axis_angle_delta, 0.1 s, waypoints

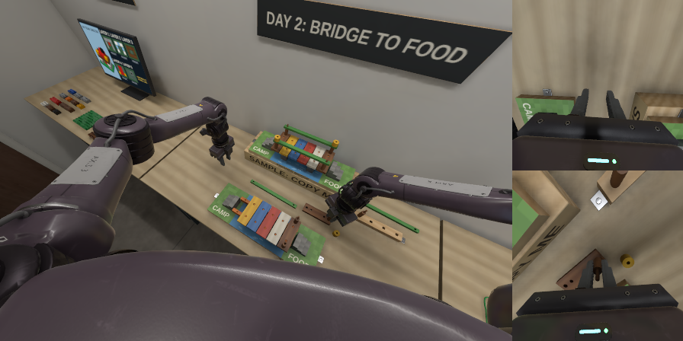R 401 -270 41, 1 0 -100, -87 -50 0, 14. L 598 221 91, 0 0 -100, 90 -44 0, 33. Base. Head 8 56. Camera 128 9 745, 55 8 -83, 13 -99 0

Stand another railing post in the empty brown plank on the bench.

right position: 0.0 0.0 0.0; rotation: 0.22 0.04 -0.97 0.9; gripper: 2.6
left position: 0.0 0.0 -0.1; rotation: 0.18 -0.81 -0.56 0.2
base: 0.0 0.0 0.0
head: -0.5 0.2
